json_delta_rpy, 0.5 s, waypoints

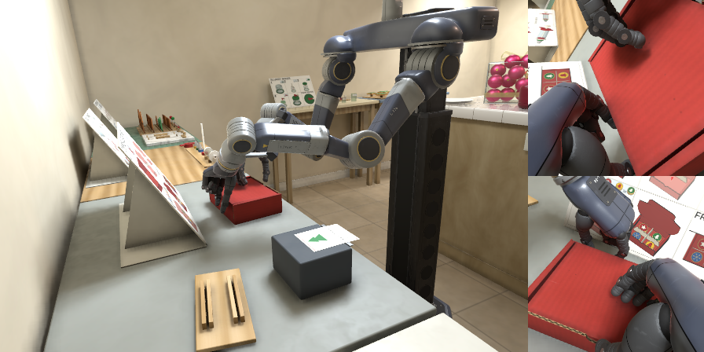R 510 -28 74, 4 41 -91, 100 5 6, 54, tips 14 16 124, 21 84 125, 4 84 125, -12 87 121, -28 87 110. L 644 36 44, 26 -1 -97, 1 100 0, 25, tips 15 -19 124, 16 -74 125, 7 -43 74, -10 -40 66, -22 -39 59. Base. Camera 866 901 397, -36 -88 -30, -91 40 -6

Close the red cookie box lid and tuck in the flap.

{"right": {"position": {"x": -4.6, "y": 4.4, "z": -5.9}, "rotation": {"roll": -0.2, "pitch": 3.3, "yaw": 0.4}, "grip": 0.62, "thumb": {"thumb_x": 0.6, "thumb_y": -5.6, "thumb_z": -0.2}, "index": {"index_x": 0.0, "index_y": 0.2, "index_z": 0.0}, "middle": {"middle_x": -0.1, "middle_y": 0.2, "middle_z": -0.1}, "ring": {"ring_x": -0.4, "ring_y": -9.1, "ring_z": 1.3}, "little": {"little_x": 0.1, "little_y": 0.0, "little_z": 0.0}}, "left": {"position": {"x": 0.3, "y": 0.3, "z": -0.2}, "grip": 0.25, "thumb": {"thumb_x": -0.1, "thumb_y": -0.1, "thumb_z": 0.0}, "index": {"index_x": -1.0, "index_y": 0.0, "index_z": 0.0}, "middle": {"middle_x": 0.0, "middle_y": -0.1, "middle_z": -0.7}, "ring": {"ring_x": 0.0, "ring_y": -0.3, "ring_z": -0.1}, "little": {"little_x": 0.3, "little_y": 0.0, "little_z": -0.7}}, "base": {"forward": 0.1, "left": 0.1, "turn_left": 0.0}}
